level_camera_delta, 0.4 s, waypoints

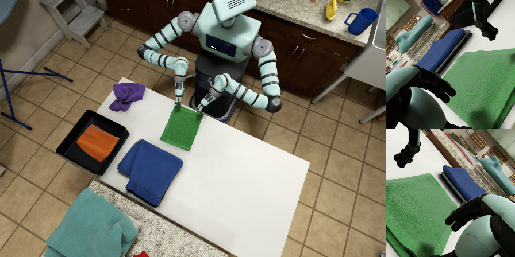R -63 1127 632, 0 98 -22, -20 -22 -96, 46, tips 13 10 104, 18 68 105, 4 69 105. L 64 1127 578, -18 98 -13, 65 22 73, 47, tips 13 -10 104, 17 -69 105, 4 -69 106. Base. Camera 2014, 1 93 37, 100 -1 0

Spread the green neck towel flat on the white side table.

R496506491501500500500t500500500i500501500m500501500 L496506491501500500501t500500500i500500500m500500500 B493499500
